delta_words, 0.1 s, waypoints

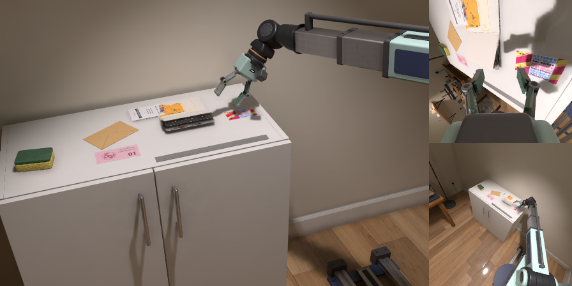R 7 702 1395, -61 77 -20, 73 64 23, 66. Base. Camera 770, -3 53 85, 100 5 0

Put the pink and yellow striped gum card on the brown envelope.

R right 1 down 14 away 8 tipaway 1 cw 1 B500499500
